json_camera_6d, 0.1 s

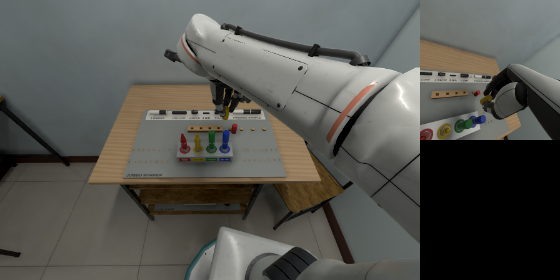R 53 -104 607, 0 62 78, 59 -64 50, 14, tips 21 49 176, 33 83 178, 9 84 178, -15 61 79, -31 59 72. Camera 1435, 0 -63 -77
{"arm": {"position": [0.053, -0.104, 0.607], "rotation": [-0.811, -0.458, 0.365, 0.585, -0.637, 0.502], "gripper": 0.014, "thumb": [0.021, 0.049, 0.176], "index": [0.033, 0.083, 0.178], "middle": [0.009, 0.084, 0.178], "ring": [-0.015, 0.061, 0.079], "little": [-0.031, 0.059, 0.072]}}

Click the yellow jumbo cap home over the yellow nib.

{"arm": {"position": [0.005, -0.090, 0.590], "rotation": [-0.849, -0.414, 0.328, 0.528, -0.659, 0.536], "gripper": 0.001, "thumb": [0.022, 0.059, 0.173], "index": [0.032, 0.078, 0.176], "middle": [0.009, 0.079, 0.176], "ring": [-0.015, 0.062, 0.079], "little": [-0.030, 0.059, 0.073]}}
